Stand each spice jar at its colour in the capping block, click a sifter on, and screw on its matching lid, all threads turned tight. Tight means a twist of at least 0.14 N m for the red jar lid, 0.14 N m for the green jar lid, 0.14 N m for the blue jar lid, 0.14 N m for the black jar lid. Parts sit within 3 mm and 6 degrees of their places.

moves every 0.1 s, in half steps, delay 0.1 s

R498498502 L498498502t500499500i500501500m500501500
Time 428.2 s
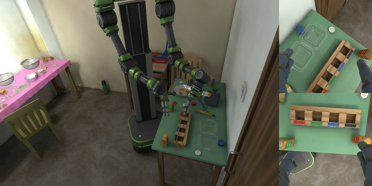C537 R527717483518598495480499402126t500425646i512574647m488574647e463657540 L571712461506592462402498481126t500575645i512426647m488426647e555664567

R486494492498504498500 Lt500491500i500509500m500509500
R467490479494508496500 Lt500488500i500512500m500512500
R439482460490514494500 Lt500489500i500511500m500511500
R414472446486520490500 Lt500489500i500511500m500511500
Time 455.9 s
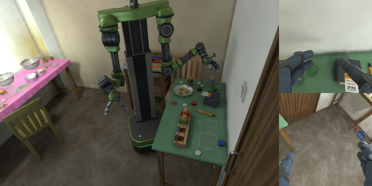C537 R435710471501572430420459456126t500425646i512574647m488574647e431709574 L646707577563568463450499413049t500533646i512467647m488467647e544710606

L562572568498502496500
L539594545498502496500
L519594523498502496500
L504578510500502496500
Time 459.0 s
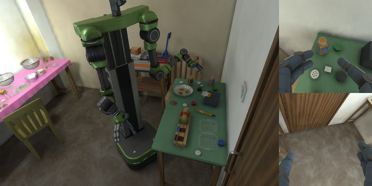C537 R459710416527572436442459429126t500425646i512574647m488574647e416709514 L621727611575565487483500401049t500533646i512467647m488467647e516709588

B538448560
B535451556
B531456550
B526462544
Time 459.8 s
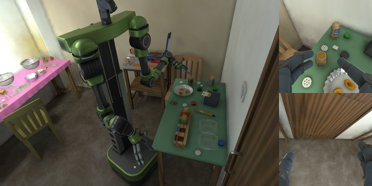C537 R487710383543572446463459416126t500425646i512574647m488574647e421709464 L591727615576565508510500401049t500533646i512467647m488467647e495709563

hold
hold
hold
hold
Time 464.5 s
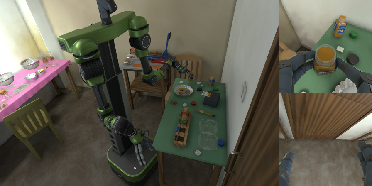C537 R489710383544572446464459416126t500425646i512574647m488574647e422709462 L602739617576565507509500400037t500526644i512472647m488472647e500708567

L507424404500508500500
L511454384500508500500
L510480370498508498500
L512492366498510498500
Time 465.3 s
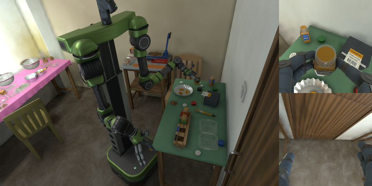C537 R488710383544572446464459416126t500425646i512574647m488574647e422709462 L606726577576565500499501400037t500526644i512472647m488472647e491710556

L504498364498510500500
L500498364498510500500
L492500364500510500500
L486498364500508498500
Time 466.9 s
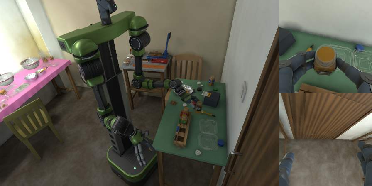C537 R488710383544572446464459416126t500425646i512574647m488574647e422709462 L583727488575564485480500402037t500526645i512472647m488472647e476709562

L405500401500510500500
L403500403500510500500
L403500403498508500500
L403500403498508500500
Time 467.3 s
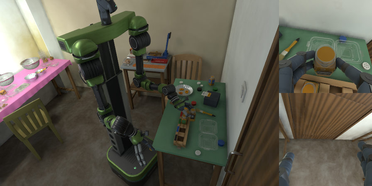C537 R488710383544572446464459416126t500425646i512574647m488574647e422709462 L567727470574564481475501403037t500526645i512472647m488472647e479709566

L403502405498510500500
L407510407500510500500
L418534416500510500500
L432560432500508502500
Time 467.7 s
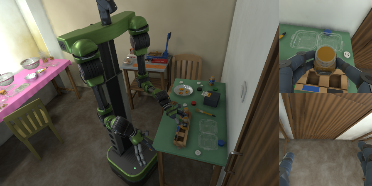C537 R488710383544572446464459416126t500425646i512574647m488574647e422709462 L551729453574564477470501405037t500526645i512472647m488472647e485709563

L455570457500508502500
L475564479
L492542496
L498520502498502500500
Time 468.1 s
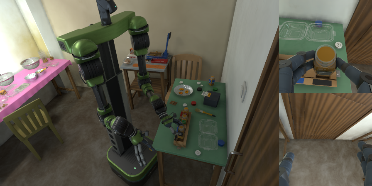C537 R488710383544572446464459416126t500425646i512574647m488574647e422709462 L544740445572564475466501406037t500526645i512472647m488473647e487710559

hold
L498498502
hold
L498498502
L498508504
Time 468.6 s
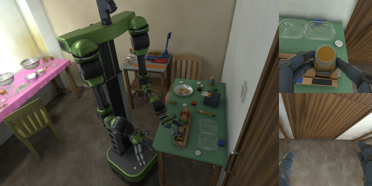C537 R488710383544572446464459416126t500425646i512574647m488574647e422709462 L544741445572564474466500406037t500526645i512472647m488473647e487710560

L496520504
L496530504
L498536502
L498540502500500502500
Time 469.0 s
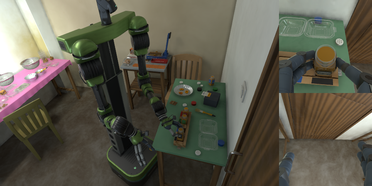C537 R488710383544572446464459416126t500425646i512574647m488574647e422709462 L544745446572564474466500406037t500526645i512472647m488473647e487710560

L500542502
L498528502
L498514502
hold
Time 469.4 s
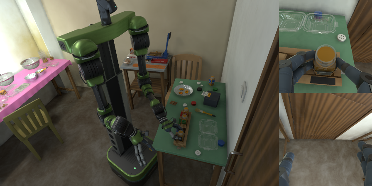C537 R488710383544572446464459416126t500425646i512574647m488574647e422709462 L544752446572565474466500406037t500526645i512472646m488472647e487710560

hold
hold
Lt500487497i500512497m500512497
L500498502t500499500i500500501m500500501
Lt500501500i500498500m500498500
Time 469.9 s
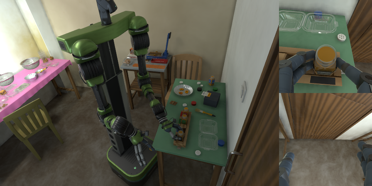C537 R488710383544572446464459416126t500425646i512574647m488574647e422709462 L544752446572565474466500406039t500528645i512472647m488472647e487710560

Lt500502500i500497500m500497500
Lt500503499i500497499m500497499
Li500497500m500497500
Lt500502500
Lt500502500
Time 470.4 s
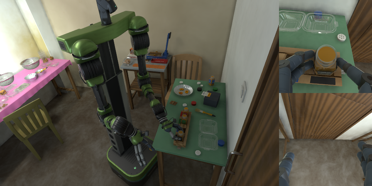C537 R488710383544572446464459416126t500425646i512574647m488574647e422709462 L544752446572565474466500406045t500531645i512468647m488468647e487710560

Lt500502501
hold
hold
Lt500501500
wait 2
L500474502500498498500
L498446502500496498500
L498410502500492498500
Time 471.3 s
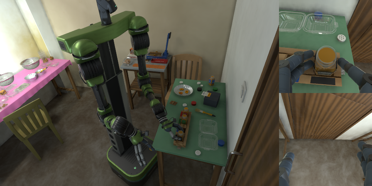C537 R488710383544572446464459416126t500425646i512574647m488574647e422709462 L544750446572565474466500406049t500534645i512468647m488468647e487710560

L498386502500490500500
L500370502500488500500
L502364506500488500500
L511370522500488498500
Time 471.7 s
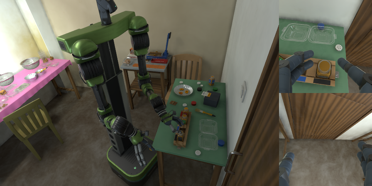C537 R488710383544572446464459416126t500425646i512574647m488574647e422709462 L544728446574564479472500404049t500534645i512468647m488468647e488710557

L525380541500488498500
L542410571500488498500
L557440594500488498500
L567472612500488498500
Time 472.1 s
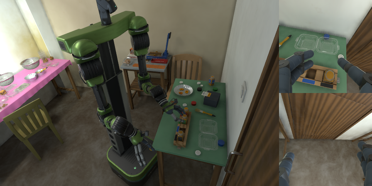C537 R488710383544572446464459416126t500425646i512574647m488574647e422709462 L549711454575564483478500402049t500534645i512468647m488468647e488710556

L571492618500488498500
L571502618500488498500
L571504618500488498500
L571504618500488498500
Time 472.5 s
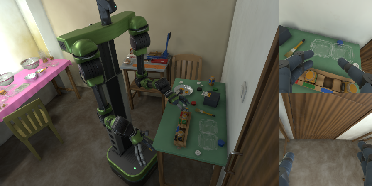C537 R488710383544572446464459416126t500425646i512574647m488574647e422709462 L561710474576563488485500401049t500534645i512468647m488468647e483709566

L571504618502488498500
L569504618502488498500
L569504618500488498500
L571504618500486498500
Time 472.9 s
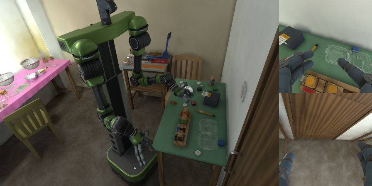C537 R488710383544572446464459416126t500425646i512574647m488574647e422709462 L573711494577563493491500400049t500534645i512468647m488468647e473707569

L571504618500486498500
L571504616502488498500
L571502618500488498500
L571504618500488498500
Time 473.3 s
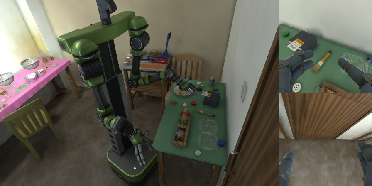C537 R488710383544572446464459416126t500425646i512574647m488574647e422709462 L586711514578562499498500400049t500534645i512468647m488468647e467707564

L571504618500486498500
L571504618502488498500
L571504618502488500500
L571504618502488500500
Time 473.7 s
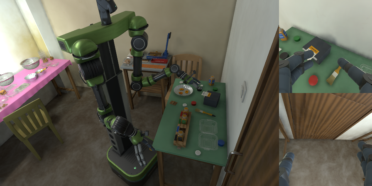C537 R488710383544572446464459416126t500425646i512574647m488574647e422709462 L598712535579562504505500400049t500534645i512468647m488468647e472708556

L571504618500486500500
L569502618500486498500
L569502618500488498500
L569502618502488498500
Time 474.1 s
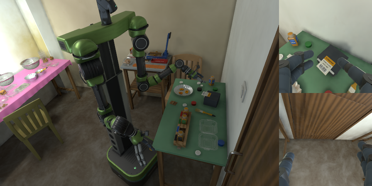C537 R488710383544572446464459416126t500425646i512574647m488574647e422709462 L611713555578562510512500401049t500534645i512468647m488468647e484710554

L571504618502488498500
L571504618500488500500
L571504616500488500500
L569504616500488500500
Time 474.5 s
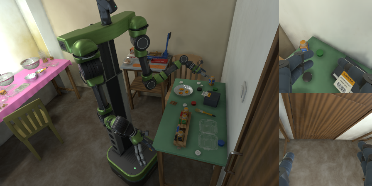C537 R488710383544572446464459416126t500425646i512574647m488574647e422709462 L625714578578561515520500402049t500534645i512468647m488468647e502709559

L567510614500488498500
L565528610502488498500
L559552598502486498500
L542582573500488498500
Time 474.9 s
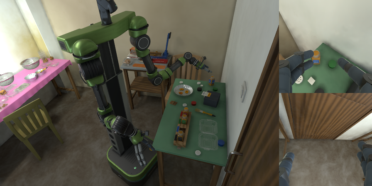C537 R488710383544572446464459416126t500425646i512574647m488574647e422709462 L635717595577561520525500403049t500534645i512468647m488468647e511706565

L525600545500488498500
L511596522500490500500
L502578506
L498546500502496500500
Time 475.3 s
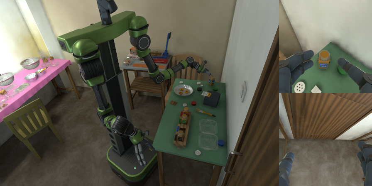C537 R488710384544572446464459416126t500425646i512574647m488574647e422709462 L640733604576560525532500405049t500534645i512468647m488468647e516705568

hold
hold
hold
hold
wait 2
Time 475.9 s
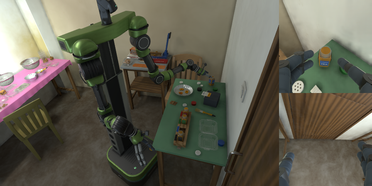C537 R488710383544572446464459416126t500425646i512574647m488574647e422709462 L640738604575560526533501406049t500534645i512468647m488468647e515705567

L496496498
hold
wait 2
L508512502t500502500i500497500m500497500
L518526505
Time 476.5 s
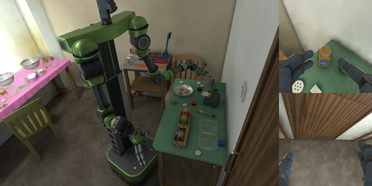C537 R488710383544572446464459416126t500425646i512574647m488574647e422709462 L640738603575560526533501406049t500534645i512468647m488468647e515705567

L528542509t500502500
L532552511498500498500
L534554511
L532552511
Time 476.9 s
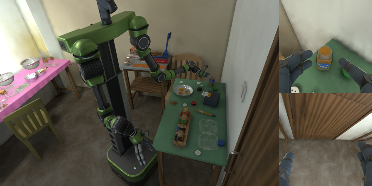C537 R488710383544572446464459416126t500425646i512574647m488574647e422709462 L645745605576560526533500405053t500536645i512465647m488465647e519703569

L528544511
L522534509
L512520506
hold
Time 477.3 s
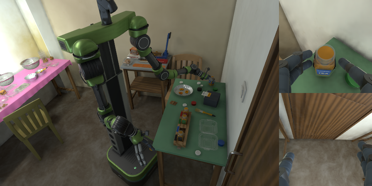C537 R489710383544572446464459416126t500425646i512574647m488574647e422709462 L651754607576560526533500405053t500536645i512465647m488465647e527700573

L498498500500498500500
L498496500
hold
Lt500496500i500504500m500505500
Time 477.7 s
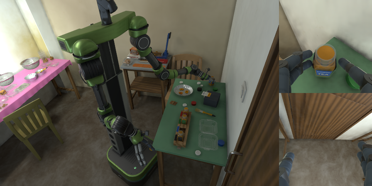C537 R488710383544572446464459416126t500425646i512574647m488574647e422709462 L651754607576560527533500406053t500536645i512465647m488465647e527700573

Lt500495500i500505500
Li500505500m500506500
Lt500495500i500505500m500506500
Lt500495500i500505500m500506500
Lt500495500i500505500m500501500
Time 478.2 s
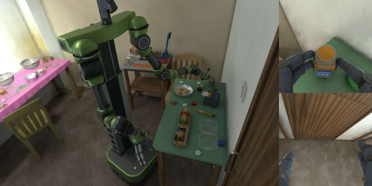C537 R488710383544572446464459416126t500425646i512574647m488574647e422709462 L651754607576560527533500406042t500530645i512470647m488471647e527700573

Lt500500501i500501500m500502499
Lt500490497i500508498m500509497
Lt500481493i500516495m500518495
Lt500473489i500521493m500522493
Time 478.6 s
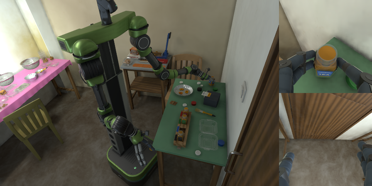C537 R488710383544572446464459416126t500425646i512574647m488574647e422709462 L651754607576560527533500406040t500529646i512472647m488472647e527700573

L498492500i500521493m500522493
L496472500500502500500m500523493
L496446500500506500500i500522493
L496410498500508500500
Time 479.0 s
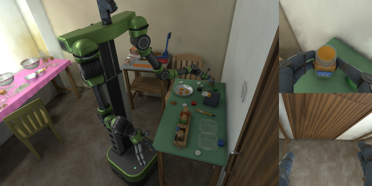C537 R489710383544572446464459416126t500425646i512574647m488574647e422709462 L651753607576560526533500406037t500526644i512473646m488472646e527700573

L492386492500510500500
L483378468500512500500
L470390443500514500500
L459420411500514500500
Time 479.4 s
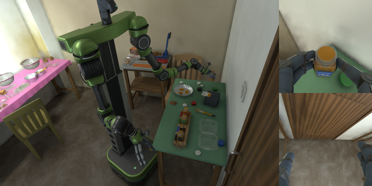C537 R488710384544572446464459416126t500425646i512574647m488574647e422709462 L650736605577560522528500404037t500526644i512473646m488473646e525701572

L451448391500512498500
L446474377500512498500
L444484376500512498500
L444490374500514500500
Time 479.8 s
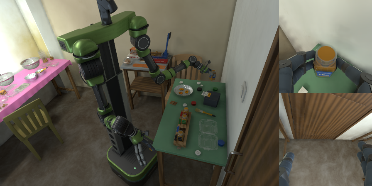C537 R488710383544572446464459416126t500425646i512574647m488574647e422709462 L643726588578560516521500402037t500526644i512473646m488473646e516705565

L442492376500514500500
L440492376500514500500
L438492376498514500500
L436492378498514498500
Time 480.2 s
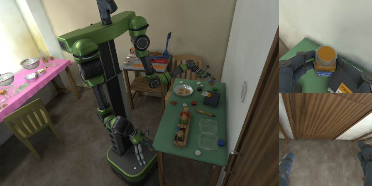C537 R488710383544572446464459416126t500425646i512574647m488574647e422709462 L634724566579560510513500401037t500526644i512473646m488473646e505708558

L434492378498514500500
L431492382500514500500
L429490384500514500500
L425492386500514500500
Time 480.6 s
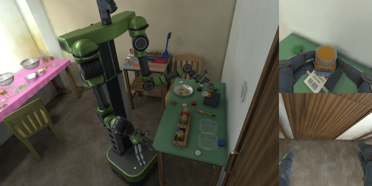C537 R488710383544572446464459416126t500425646i512574647m488574647e422709462 L623723544580560504505500400037t500526644i512473646m488473646e494710555

L423492386498512498500
L419492388498512500500
L415492392500514500500
L413492394500514500500
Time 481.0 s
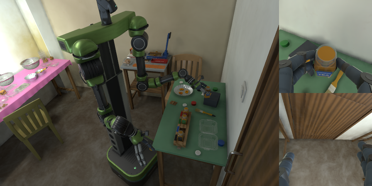C537 R488710383544572446464459416126t500425646i512574647m488574647e422709462 L610722524580560498498499400037t500526644i512473646m488473646e483710555

L409492399500514500500
L407492401498514498500
L403492403498514500500
L401494405498514500500
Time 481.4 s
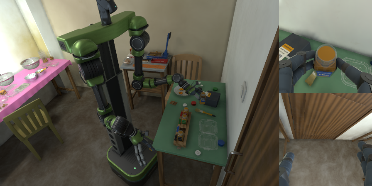C537 R488710383544572446464459416126t500425646i512574647m488574647e422709462 L595721506580560492490500400037t500526644i512473646m488473646e475709560

L397492409500514500500
L397494409500514500500
L395492411500514500500
L397494409498514500500
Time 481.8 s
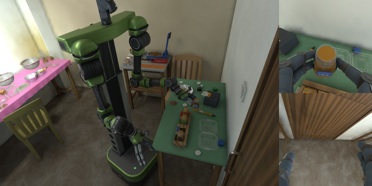C537 R488710383544572446464459416126t500425646i512574647m488574647e422709462 L576720487579560485481500402037t500526644i512473646m488473646e473707569

L397498411498514500500
L402518415498514500500
L410544423500514500500
L432578442500514500500
